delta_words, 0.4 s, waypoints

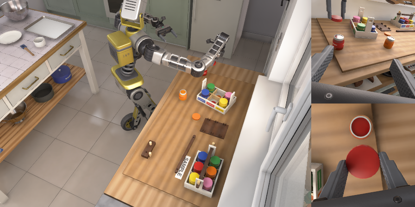R 350 1182 1462, -20 98 8, 38 0 93, 50. L 63 1124 1683, 53 17 -83, -84 0 -54, 90. Base. Camera 1328, -3 74 67, 100 4 0

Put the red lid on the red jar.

R left 47 away 26 ccw 28 close 10 L right 0 B500500500
